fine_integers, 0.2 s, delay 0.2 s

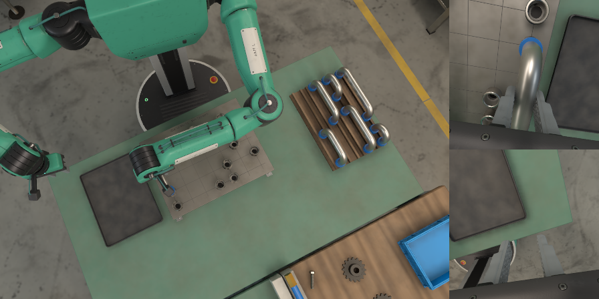R 432 -443 1037, -1 0 -100, 0 -100 0, 35. L 533 -137 1012, 0 0 -100, 15 -99 0, 24. Base. Camera 771 20 2081, -23 6 -97, 30 95 -1
43206,-44296,103747,31397,-65,-204,3519,53335,-13657,101196,31285,2315,-76,2436,0,0,0

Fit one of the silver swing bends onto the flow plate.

43201,-44307,103743,31385,-66,-206,3519,53350,-13615,99828,31287,2327,-81,0,0,-1,-3
